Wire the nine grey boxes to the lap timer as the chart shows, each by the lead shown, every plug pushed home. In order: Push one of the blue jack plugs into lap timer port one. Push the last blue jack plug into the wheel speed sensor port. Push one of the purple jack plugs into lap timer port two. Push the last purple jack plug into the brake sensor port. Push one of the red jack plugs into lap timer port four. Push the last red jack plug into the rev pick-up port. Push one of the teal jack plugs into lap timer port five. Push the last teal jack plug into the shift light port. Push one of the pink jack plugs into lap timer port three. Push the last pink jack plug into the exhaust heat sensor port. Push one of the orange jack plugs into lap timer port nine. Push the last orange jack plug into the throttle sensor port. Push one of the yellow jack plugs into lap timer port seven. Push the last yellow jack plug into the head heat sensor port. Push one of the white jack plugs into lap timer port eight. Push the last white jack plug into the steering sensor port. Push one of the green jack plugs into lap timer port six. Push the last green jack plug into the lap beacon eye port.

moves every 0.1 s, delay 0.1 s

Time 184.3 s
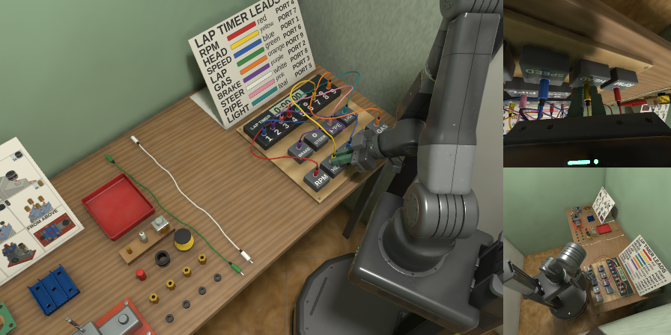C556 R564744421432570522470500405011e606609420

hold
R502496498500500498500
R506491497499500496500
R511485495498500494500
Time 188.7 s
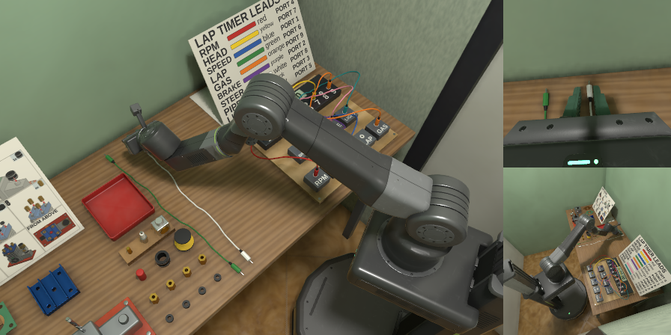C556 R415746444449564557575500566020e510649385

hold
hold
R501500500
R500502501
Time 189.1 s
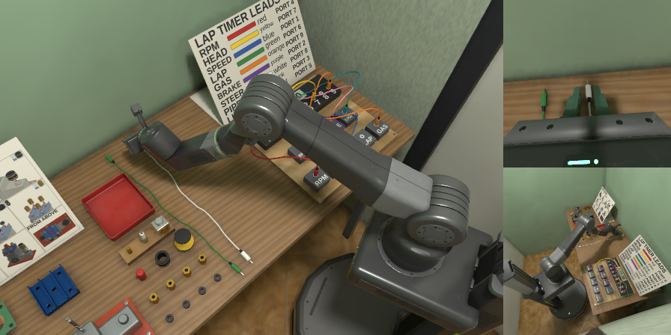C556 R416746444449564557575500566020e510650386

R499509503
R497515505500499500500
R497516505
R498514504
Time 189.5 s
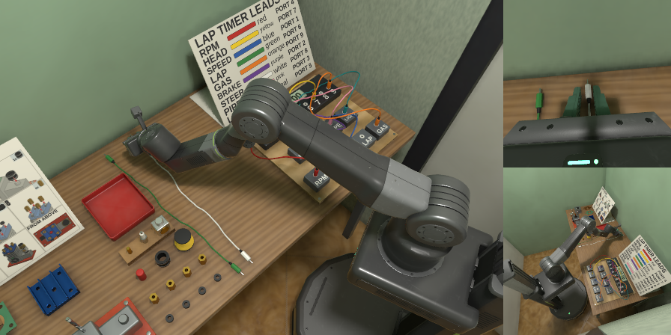C556 R414751446449564557574500567020e509654387

R499510502
R500506501
R500502501
hold
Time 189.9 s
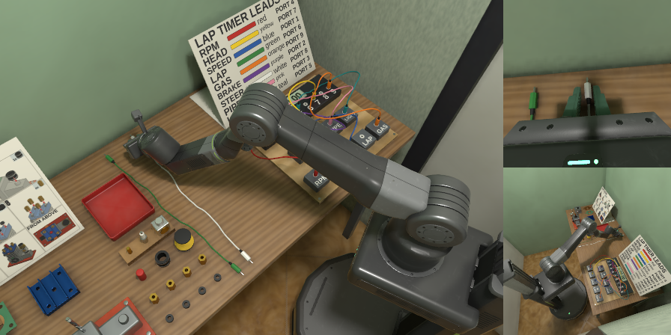C556 R414755446449564557574500567020e508658388

hold
R501502501500500500480
hold
hold
hold
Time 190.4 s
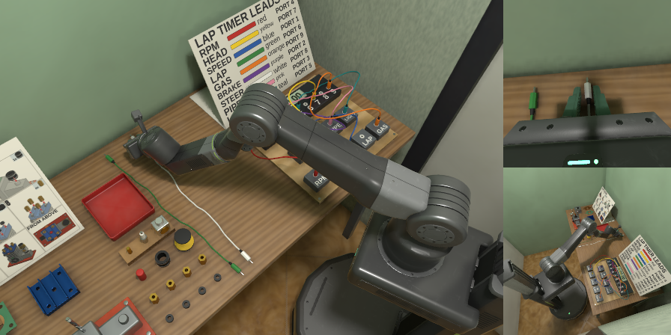C556 R414755446449564557574500567020e508658388

hold
hold
hold
hold
R502491498499500499500
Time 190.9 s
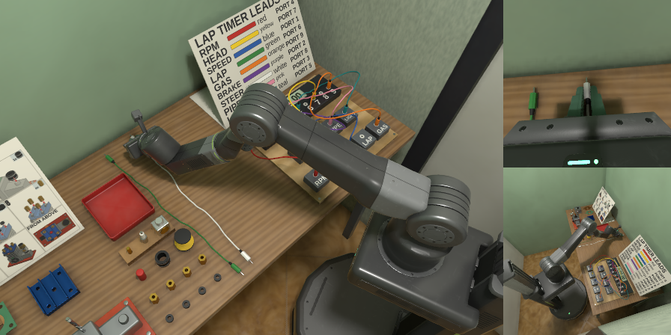C556 R414755446449564557574500567011e508658388

R504478496497500499500
R507461493496502502500
R510451491495505504500
R513443491493508506500
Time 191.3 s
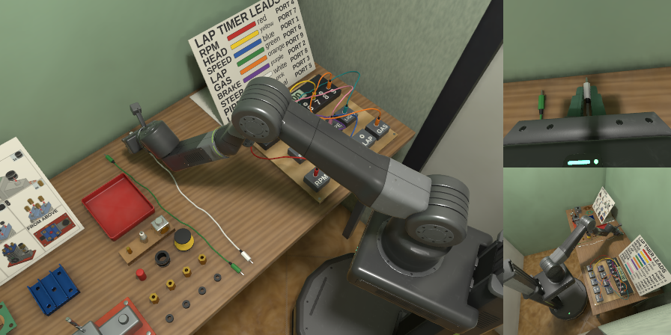C556 R414748446449566555575502567011e510650386

R518440492491510507500
R528442495489512508500
R539448498487514507500
R549458503485516506500
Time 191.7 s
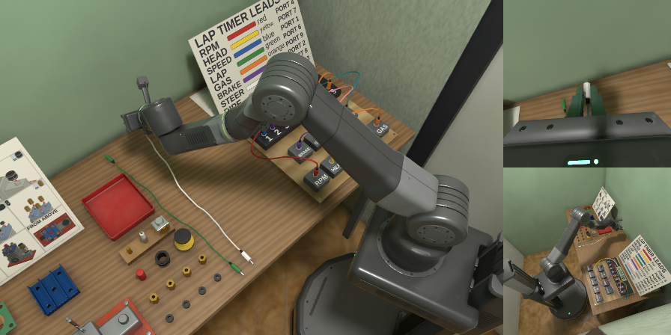C556 R423720442449568553582520553011e521629380

R557469507483518505500
R562480510482520505500
R564487511481521505500
R565491513479522506500
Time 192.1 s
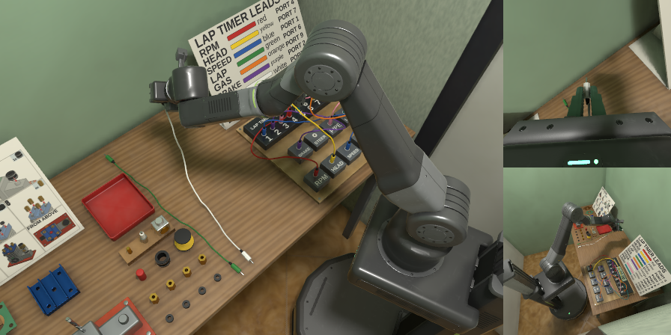C556 R446706444456576548590538523011e538611377

R565492513478523508500
R565493515478524509500
R565494517479525511500
R564498519479526512500
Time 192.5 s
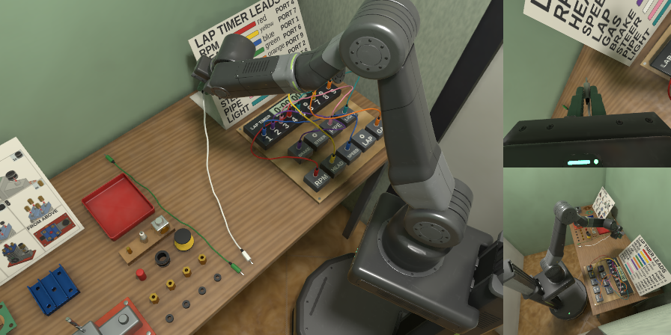C556 R471703450460584538586548483011e555600379

R563501521479527513500
R562504524479527514500
R561506526480528515500
R559508528481528515500
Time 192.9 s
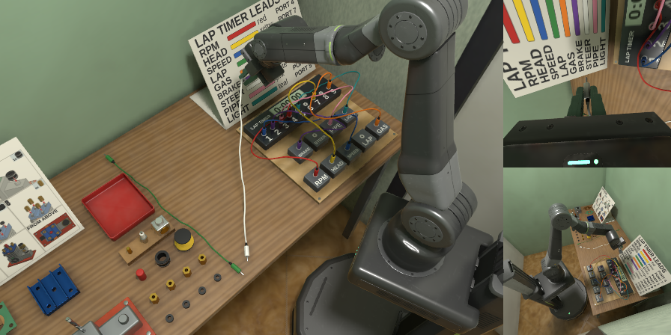C556 R502703460455585525555549432011e570595384

R558510529483528516500
R557511530485528516500
R556512530487527516500
R556514529488526515500
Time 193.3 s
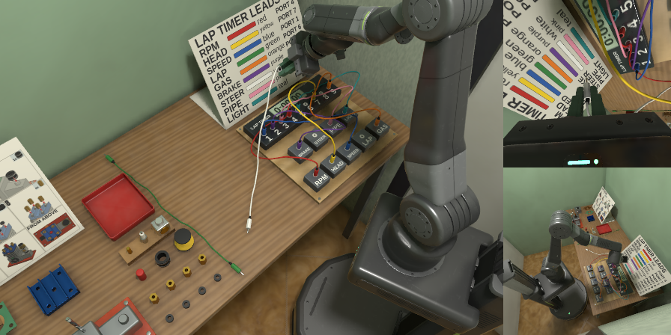C556 R528707474445579525507535407011e581595394

R555517528489525514500
R552525525490522512500
R546533521491519510500
R532539512491513506500
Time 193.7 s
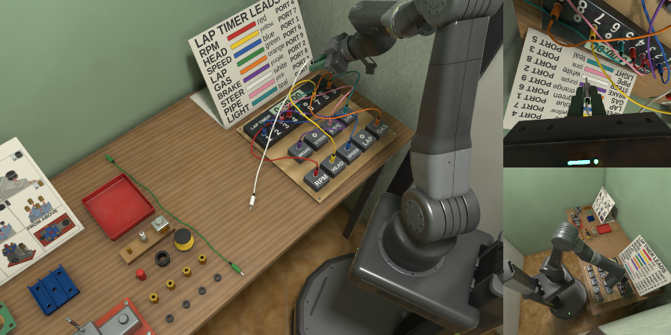C556 R552716487439572534466515407011e592600407

R517541503492506501500
R507534498494503499500
R503524497496501499500
R501513497
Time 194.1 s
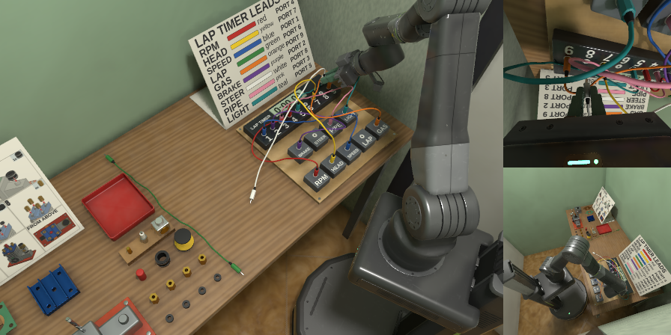C556 R562733490440573533453502411011e595609420

R500504498499500500500
hold
hold
hold
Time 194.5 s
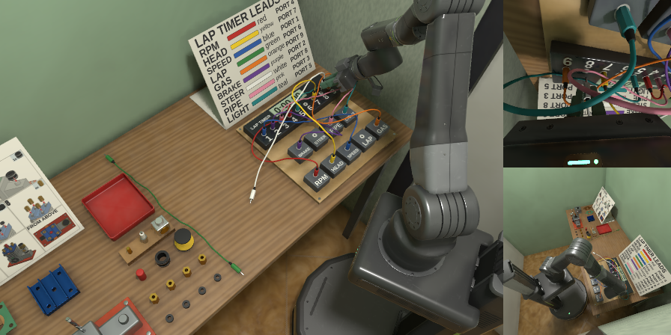C556 R562736490441574531453500412011e595612423

hold
R500501499
R500503499
R501505499
R501505499
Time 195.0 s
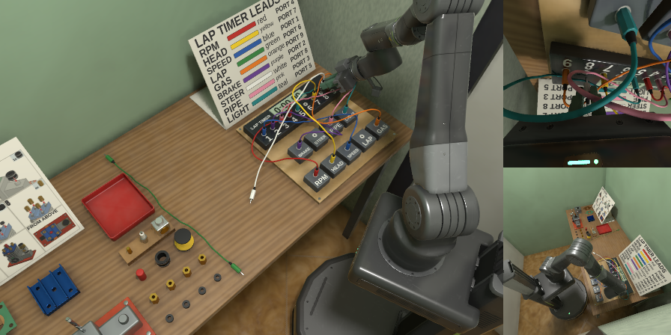C556 R562737490440574531453500412011e595612423

R500505499
R500505499
R500505499
R500504499
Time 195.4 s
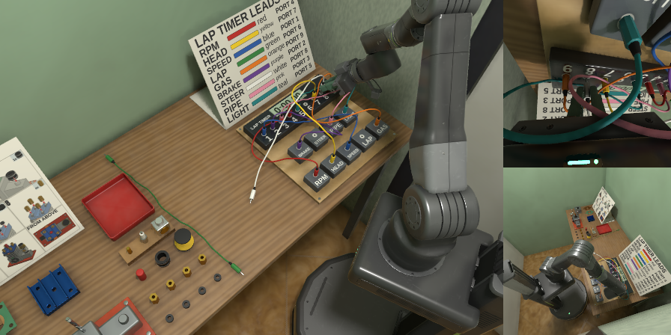C556 R562740490440574531454500411011e595614425

R500506500
R500506500
R500506499
R500507499
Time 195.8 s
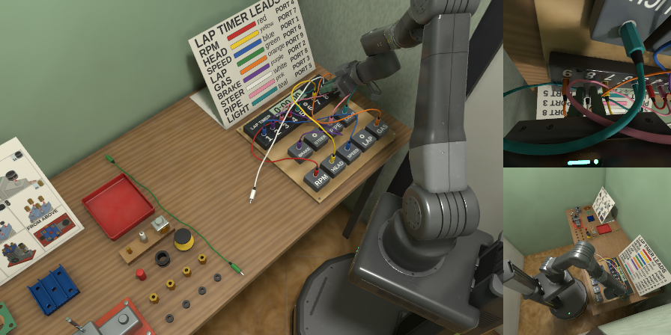C556 R562742489440574531454500411011e595615426

R500508500
R499508500
hold
R499500500500500500500
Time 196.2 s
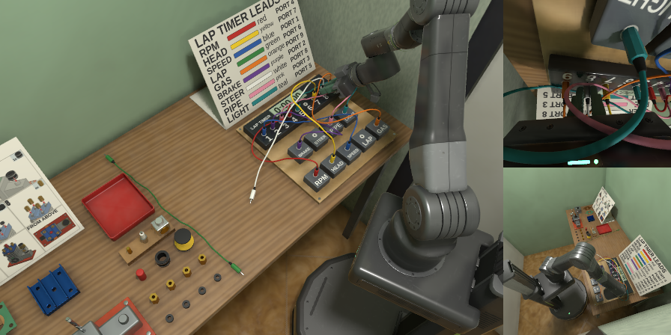C556 R562743490440573532454500411011e596616428

R500500500500500499500
hold
hold
hold
hold
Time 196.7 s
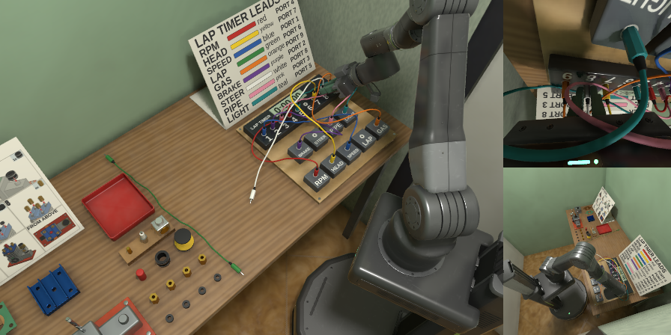C556 R562743490440574531454500411011e595616427

hold
R500499499500500500500
hold
hold
hold
R500499499500500500514
R500499499500500500509
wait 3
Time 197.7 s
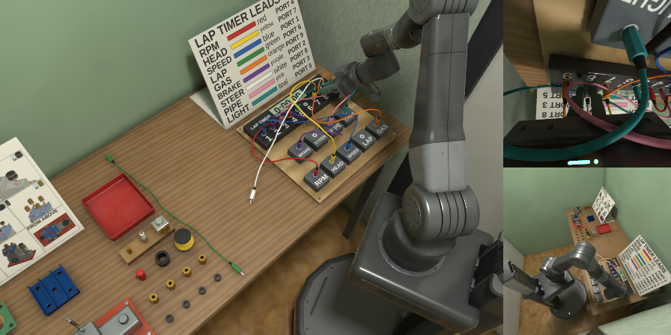C556 R562743490440574531454500411018e595616427

hold
R501499499
R503496497499500498500
R507491495498500496500
R510484494498500494500
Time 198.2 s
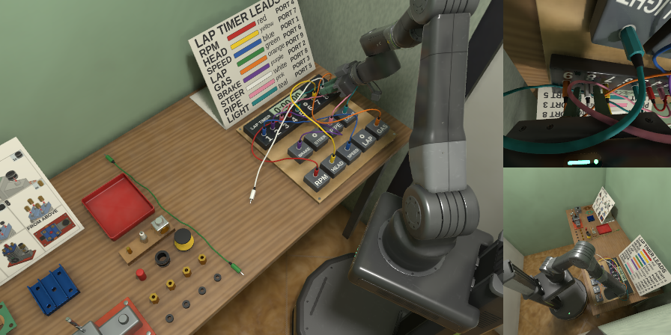C556 R563742489442575530454500411020e595615426

R512477493498501493500
R508468494501501496500
R504459497505500499500
R503449498507501501500
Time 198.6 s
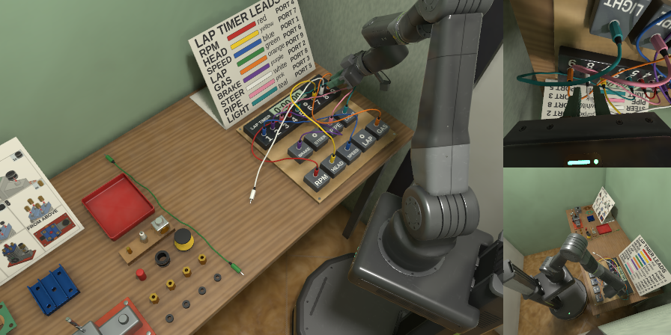C556 R567730487447579531453503412020e595607417

R503441497508503503500
R502437496506506506500
R499438494502508508500
R493441487499509510500
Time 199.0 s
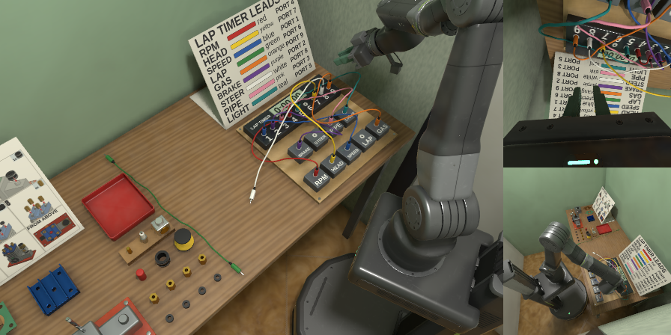C556 R568704486445572542447508416020e598595398

R486445477496508511500
R478457466491506511500
R470471458487505511500
R465485453482504511500
